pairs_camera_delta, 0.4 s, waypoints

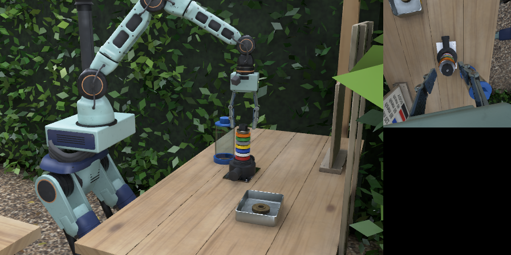R 190 -18 1504, 0 96 26, -97 -7 25, 66. Base. Camera 1344, -1 -96 -26

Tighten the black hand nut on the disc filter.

position x=+0 y=+0 z=+0 rotation rx=-0.1 ry=-53.4 rz=-14.5 | base forward=+0 left=+0 turn_left=+0.0
